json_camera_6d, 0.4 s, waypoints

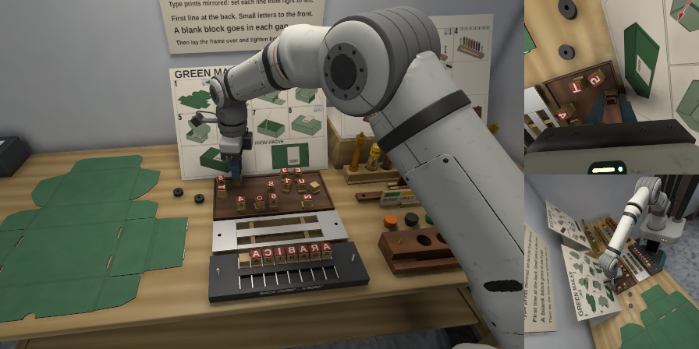R -67 -11 758, 2 77 63, 10 -63 77, 27. Base. Camera 521, -1 -77 -63
{"arm": {"position": [-0.067, -0.011, 0.758], "rotation": [-0.995, -0.051, 0.089, 0.101, -0.632, 0.769], "gripper": 0.027}, "base": [0.000, 0.000, 0.000]}

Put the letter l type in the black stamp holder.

{"arm": {"position": [-0.067, 0.002, 0.768], "rotation": [-0.995, -0.054, 0.083, 0.099, -0.632, 0.768], "gripper": 0.027}, "base": [0.000, 0.000, 0.000]}
